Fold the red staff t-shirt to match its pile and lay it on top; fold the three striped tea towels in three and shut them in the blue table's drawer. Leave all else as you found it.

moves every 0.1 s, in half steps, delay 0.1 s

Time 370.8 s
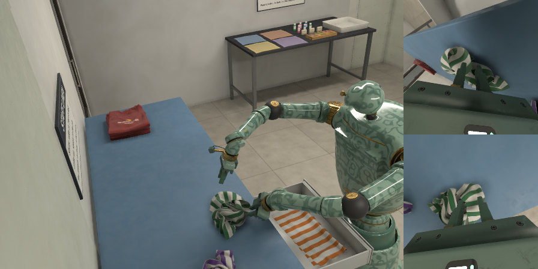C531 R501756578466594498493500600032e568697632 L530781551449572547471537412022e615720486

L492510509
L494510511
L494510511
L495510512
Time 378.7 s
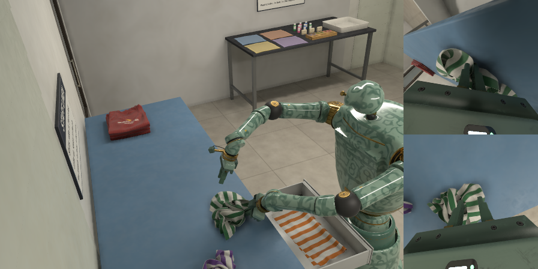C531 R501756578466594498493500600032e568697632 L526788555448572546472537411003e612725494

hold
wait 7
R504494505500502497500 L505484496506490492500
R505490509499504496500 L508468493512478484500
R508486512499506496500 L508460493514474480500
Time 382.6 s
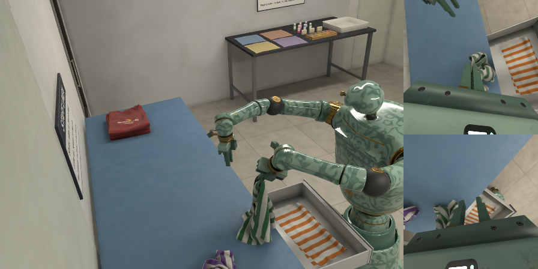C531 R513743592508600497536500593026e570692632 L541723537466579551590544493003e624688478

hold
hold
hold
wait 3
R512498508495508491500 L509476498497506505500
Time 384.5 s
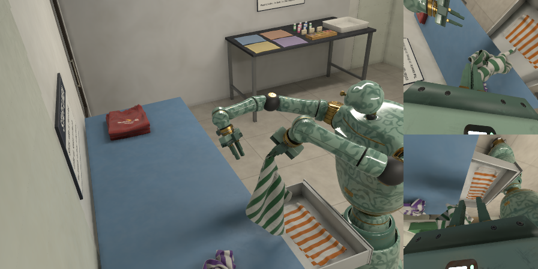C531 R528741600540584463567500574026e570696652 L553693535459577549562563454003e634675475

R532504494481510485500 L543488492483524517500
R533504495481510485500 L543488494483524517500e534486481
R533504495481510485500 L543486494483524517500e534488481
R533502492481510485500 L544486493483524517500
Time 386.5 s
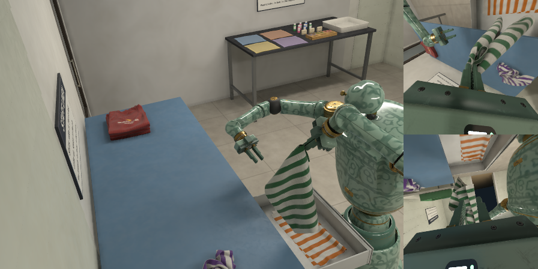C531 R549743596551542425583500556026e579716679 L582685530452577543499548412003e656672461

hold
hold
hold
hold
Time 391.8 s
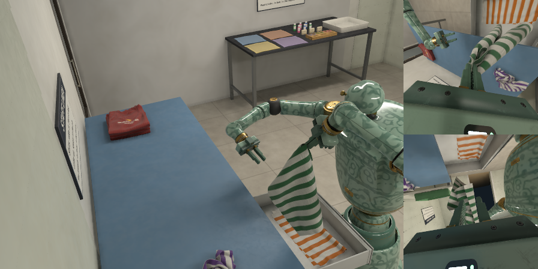C531 R552744594556539426580500560026e578717678 L586684532462581544508551414003e654670464

R525502489495490494500 L524492509506498473500
R525502489496490495500 L525492510506496473500
R525504489496490495500 L525494510506496473500
R525504489495490497500 L525494510507498475500
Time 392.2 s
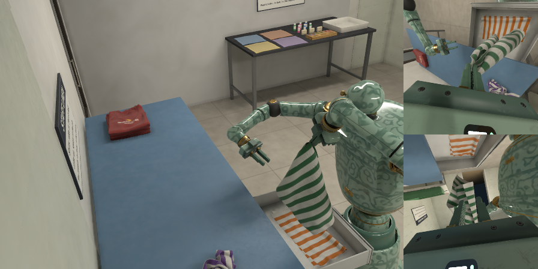C531 R558745591563534430575499567026e577719676 L590683534478585548520552417003e652668466

R525504489495490497500 L525492510507498475500e495490512
R525502489495488494500 L525492510506498473500
R525502489495488494500e494502487 L525490510506496473500
R525502489496490495500 L525492510506496473500
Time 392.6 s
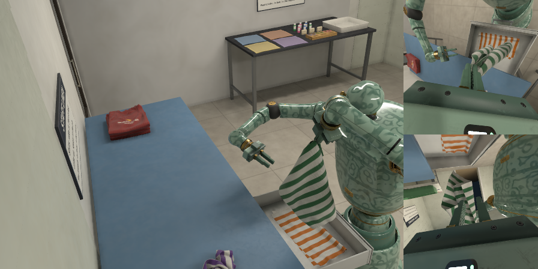C531 R563746589569529434569499572026e576720674 L595681536493586551531551419003e650666469

R525502489495490497500 L525492510506498473500
R525504489496490495500 L525492510506498473500
R522504489495490494500 L522490510507498475500
R523504490495490494500 L525490510507498475500
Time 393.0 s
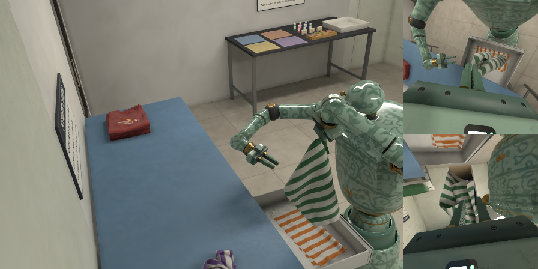C531 R567746587574525438564500577026e575721672 L600680537507584555540548422003e648666470

R523502490495490497500 L524490509506498476500
R516500494 L517494507502498485500
hold
hold
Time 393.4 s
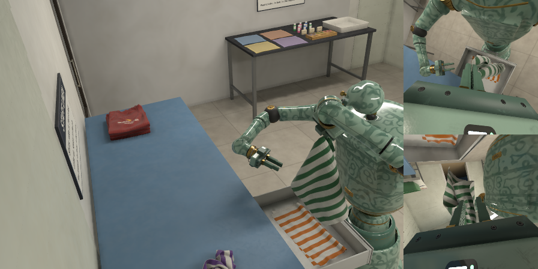C531 R571747585579521442559501581026e575723670 L604678539518579558549544424003e647667471

hold
hold
hold
hold
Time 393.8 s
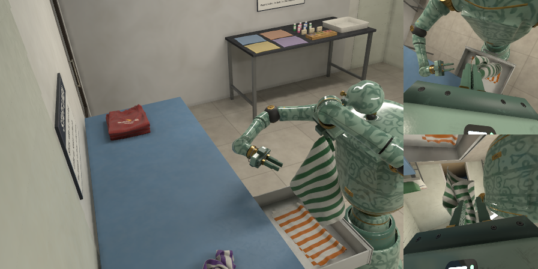C531 R571747585579521442559501580026e575723670 L604678539519579558549544424003e647667471

hold
hold
hold
hold
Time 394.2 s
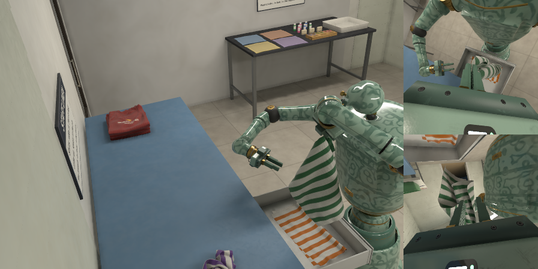C531 R571747585579521442559501580026e575723670 L604678539519579558549544424003e647667471

hold
hold
hold
hold
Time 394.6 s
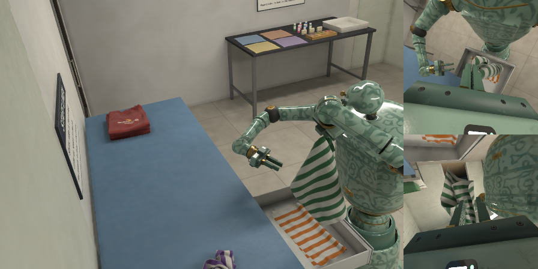C531 R571747585579521442559501580026e575723670 L604678539519579558549544424003e647667471

hold
hold
hold
hold
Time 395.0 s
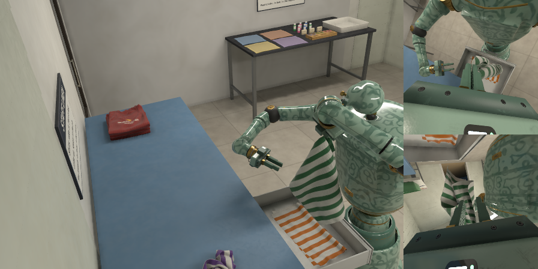C531 R571747585579521442559501580026e575723670 L604678539519579558549544424003e647667471

hold
hold
hold
hold
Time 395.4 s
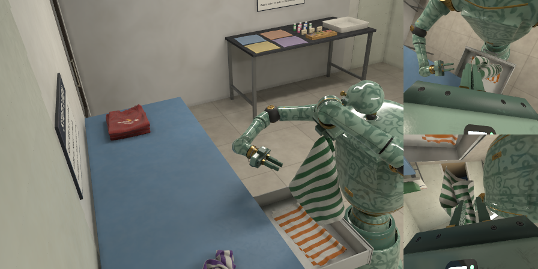C531 R571747585579521442559501580026e575723670 L604678539519579558549544424003e647667471

hold
hold
hold
hold
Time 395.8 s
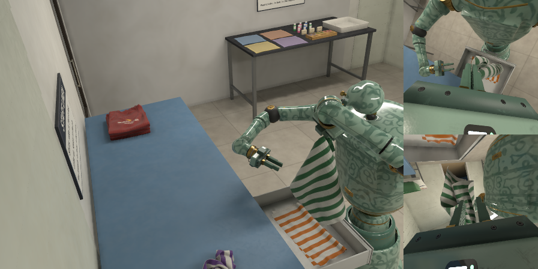C531 R571747585579521442559501580026e575723670 L604678539519579558549544424003e647667471

hold
hold
hold
hold
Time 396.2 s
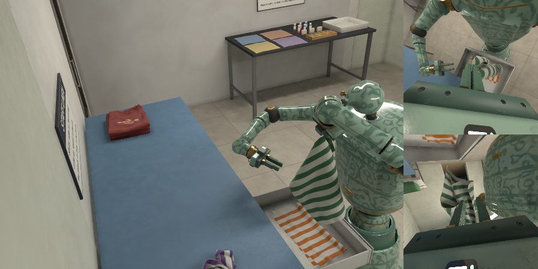C531 R571747585579521442559501580026e575723670 L604678539519579558549544424003e647667471

hold
hold
hold
hold
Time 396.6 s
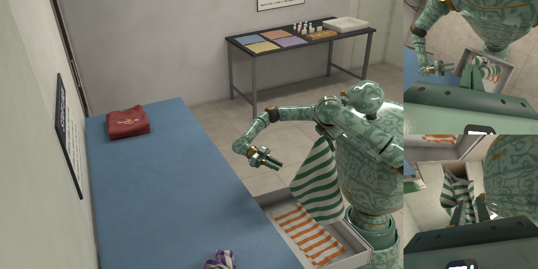C531 R571747585579521442559501580026e575723670 L604678539519579558549544424003e647667471

hold
hold
hold
hold
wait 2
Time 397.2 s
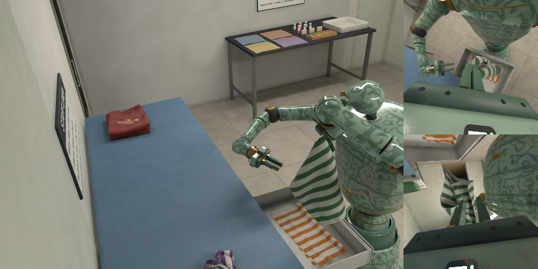C531 R571747585579521442559501580026e575723670 L604678539519579558549544424003e647667471

hold
hold
hold
R513506475499486496500
R524512452496472490500
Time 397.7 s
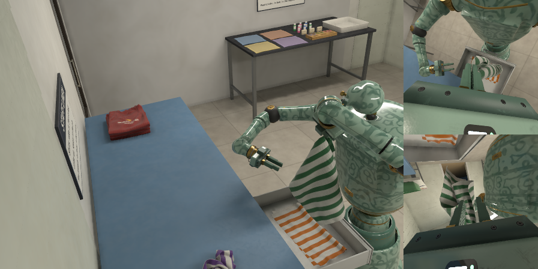C531 R571747584579521442559500581026e575723670 L604678539519579558549544424003e647667471

R531516441497466487500
R529516442495468488500
R529514445496468490500
R529514445496468490500
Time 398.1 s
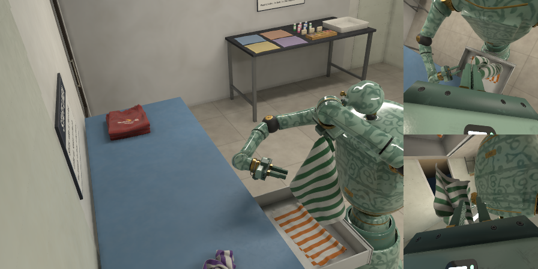C531 R577751572592512463538499593026e570727651 L604678539519579558549544424003e647667471

R529514445496468490500
R526514448496470490500
R516508467498482494500
hold
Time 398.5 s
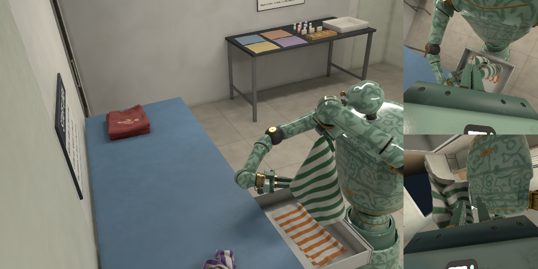C531 R582754561599504484516499599026e570730627 L604679539519579558549544424003e647667471

hold
hold
hold
R502498499500498500500
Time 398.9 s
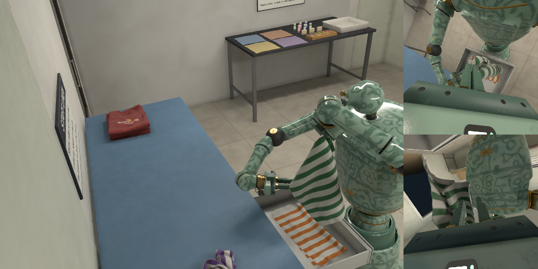C531 R582754561599504484516500599026e570730624 L604678539519579558549544424003e647667471

hold
hold
hold
hold
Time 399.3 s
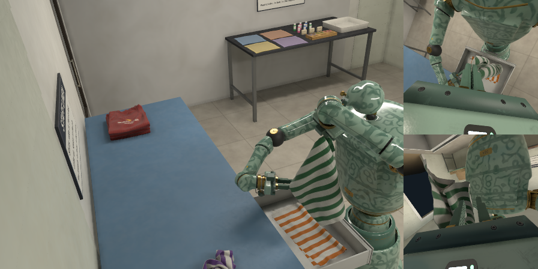C531 R582754561599503485515500599026e571730623 L604678539519579558549544424003e647667471

hold
hold
hold
hold
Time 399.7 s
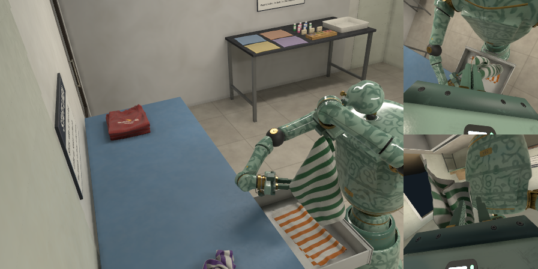C531 R582754561599503485515500599026e571730623 L604678539519579558549544424003e647667471

R533500495
R563502487e498512534
R576500484
R575498485
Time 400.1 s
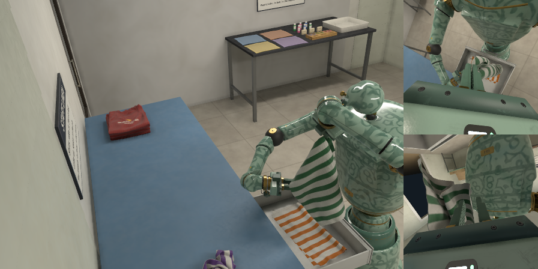C531 R590754559599504486515500599026e570732626 L604678539519579558549544424003e647667471

R560500487
R543500492
R534500494
R533500495
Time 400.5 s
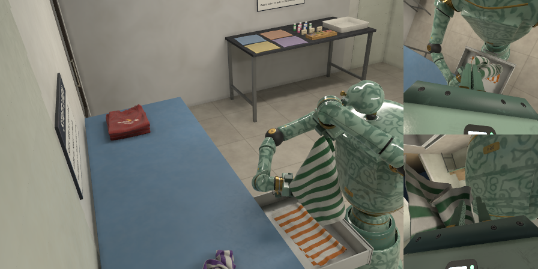C531 R603754557599504485515500599026e571735631 L604678539519579558549544424003e647667471

R534500497
R531500496
R520500498
R507500499
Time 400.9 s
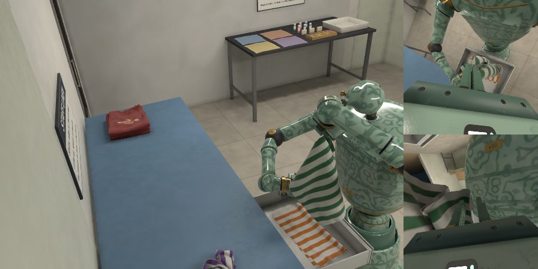C531 R608754556599504485515500599026e571737632 L604678539519579558549544424003e647667471

hold
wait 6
R500498500500500500492
hold
hold
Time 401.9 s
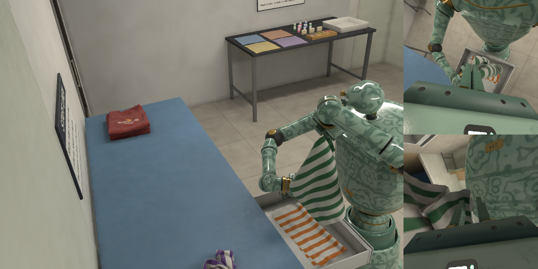C531 R608754556599504485515500599018e571737632 L604678539519579558549544424003e647667471

R503500500
R503500500500500500492
hold
R500498500500500500495
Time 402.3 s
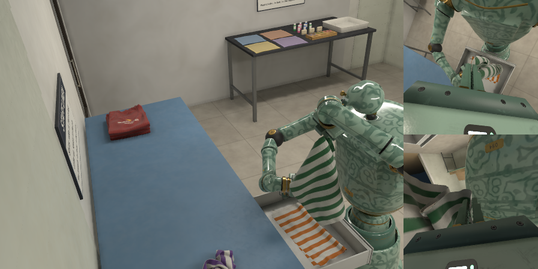C531 R609754556599503485515499599009e571737632 L604678539519579558549544424003e647667471

R500498500500500500495
hold
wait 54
R492480509501510504500e492480531 L501496492498486491500
R482460519504520510500 L500496484494474484500
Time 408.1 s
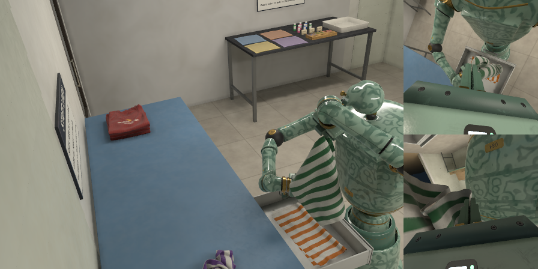C531 R608754555599503485515499599002e571737632 L604678539519579558549544424003e647667471

R474450522505526514500 L501494480491470481500
R474450522506526513500 L500494479490470479500
R474450522506526513500 L500494479491470481500
R474450522506526513500 L500496479491470481500
